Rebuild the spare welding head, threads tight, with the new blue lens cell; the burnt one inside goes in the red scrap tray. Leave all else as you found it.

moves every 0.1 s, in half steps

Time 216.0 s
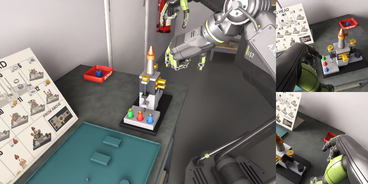C532 R536551457489591461403498524048t515504624i515589625m507544574r491540565l479539559e579529542 L533562383513591539596498474047t515495625i515411626m506457574r490460566l478461560e586559303

done
